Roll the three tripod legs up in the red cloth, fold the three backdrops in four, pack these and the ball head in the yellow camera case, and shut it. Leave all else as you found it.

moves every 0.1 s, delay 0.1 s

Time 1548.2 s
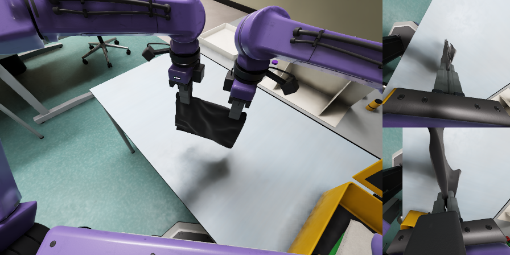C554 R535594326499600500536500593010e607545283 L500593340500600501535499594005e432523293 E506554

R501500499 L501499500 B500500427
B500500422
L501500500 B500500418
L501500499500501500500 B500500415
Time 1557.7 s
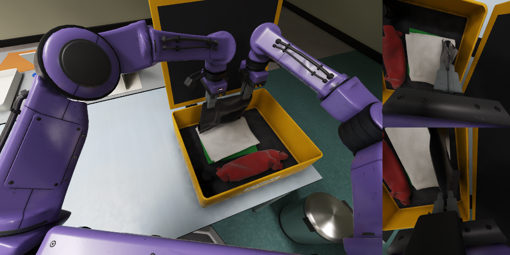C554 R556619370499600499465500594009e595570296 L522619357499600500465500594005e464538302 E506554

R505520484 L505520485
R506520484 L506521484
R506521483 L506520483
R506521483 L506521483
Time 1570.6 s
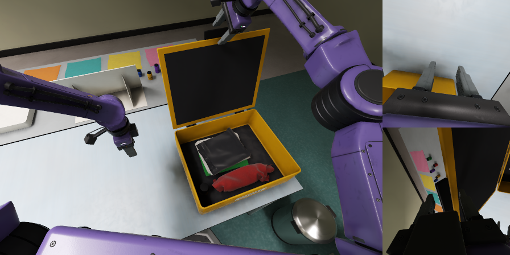C554 R528576404467580550527559424055e570552299 L448643326500600500466500594046e410525285 E506554

R500502498500499501500
R503499492500499502496e522501500
R506497487499499502500
R507496483499499502495
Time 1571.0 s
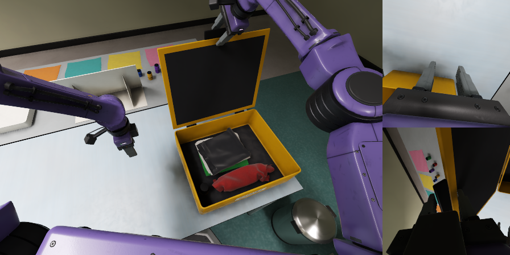C554 R528577405466580550527559424047e571553300 L448643326500600500466500594046e410525285 E506554

R508496480499498502500
R508496478499498502500
R509497477499497503500
R509497478498497503497
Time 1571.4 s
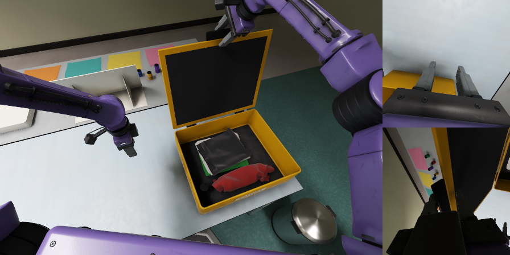C554 R530576399463579549527559424042e582552297 L448643326500600500466500594046e410525285 E506554

R509498478498497503500
R509499477498497503500e528503491
R509499476498497504500
R509499476498497504497
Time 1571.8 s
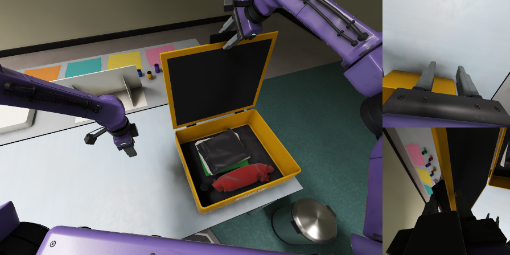C554 R532575392459579546527559424040e593552294 L448643326500600500466500594046e410525285 E506554

R509500475498496505500
R509500475498496505500
R509501475497496505500
R509502475497496505497
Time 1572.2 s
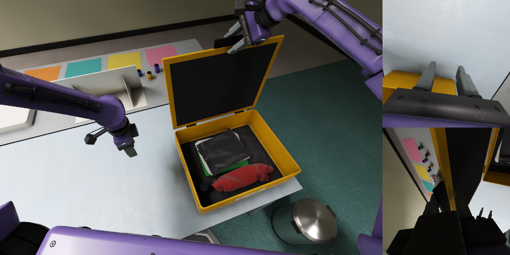C554 R535574384453577544527559424037e602553290 L448643326500600500466500594046e410525286 E506554

R509503475497496505500
R510505475497496505500e523511486
R510505477497496505500
R509506480497496504500
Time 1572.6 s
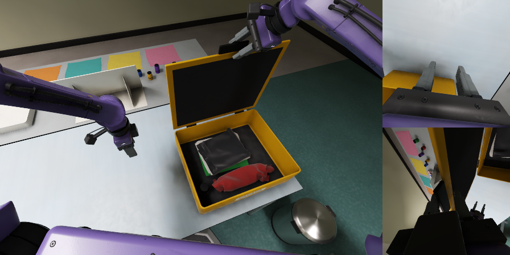C554 R537574376448575540527559424034e610555285 L448643326500600500466500594046e410525286 E506554

R507506485498497503500 L500500501
R506506491498498502497
R504505496
hold
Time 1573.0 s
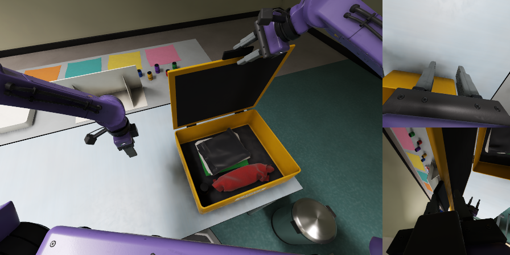C554 R540574369443573537527560425032e615558281 L448643326500600500466500594046e410525286 E506554

R502505502
hold
hold
hold
R503506503498500500504
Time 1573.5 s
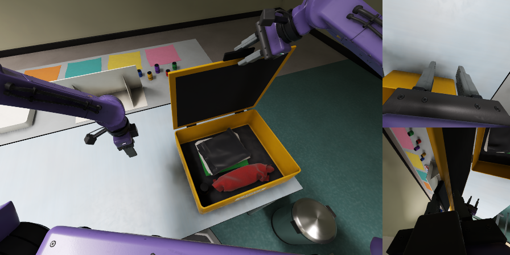C554 R540574368442573536527559424032e616558281 L448643326500600500466500594046e410525286 E506554

R504507502
R505507500497499501500
R506509498497499501500
R508510495496499502500
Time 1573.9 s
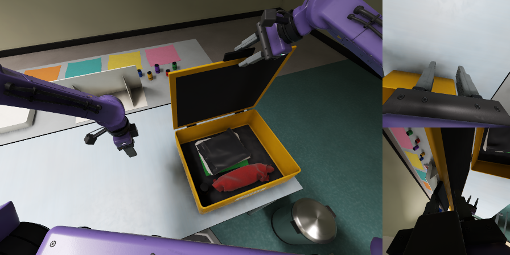C554 R541575368441573535528559424036e616558281 L448643326500600500466500594046e411525286 E506554

R509512492496498503500
R510513489496497504497
R512515485497497505500
R513517482496497505500
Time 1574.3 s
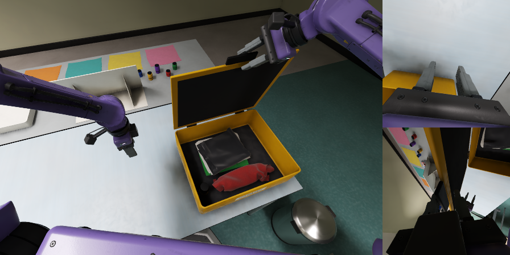C554 R543575364438571532528559424034e619559279 L448643326500600501466500594046e411525287 E506554

R513516479496497505500
R510507474498496506500e517512480
R509506470499496505500e517514479
R508506469499496506497
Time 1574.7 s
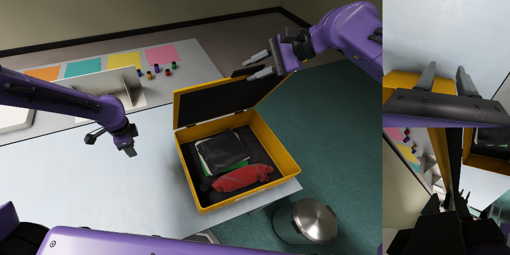C554 R546580355433568528527558423034e624562271 L448643326500600500466500594046e410525285 E506554

R509508472499496505500
R510509475500496506500
R510511477501496506500
R509511476502496506500
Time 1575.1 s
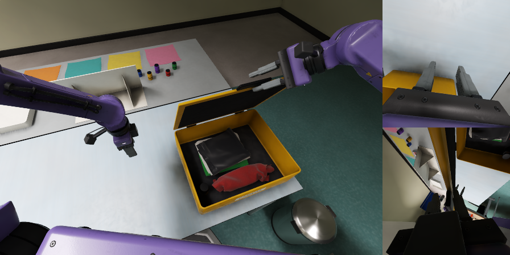C554 R549583347427564525526559424031e630567264 L448643326500600500466500594046e410525285 E506554

R509512475502496506500
R509512475502496506497
R509513476502496506500
R509514477503496505500
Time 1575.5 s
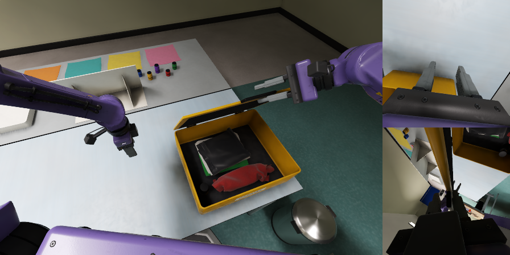C554 R552587339422559523525563426028e634570255 L448643326500600500466500594046e410525285 E506554

R508515477503496505500
R508515477503496505500
R508516477502496505500
R508516478502497504497
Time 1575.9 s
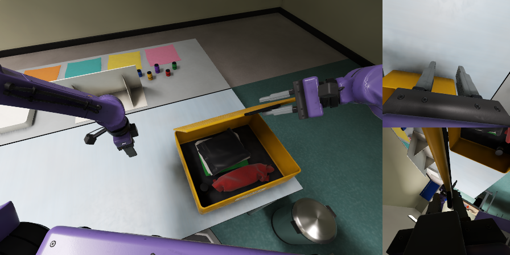C554 R555592331418553522525567430028e637572246 L448643326500600500466500594046e410525285 E506554

R508517478502497504500
R508518479502497504500
R507518479502497504500
R507518480502497504500
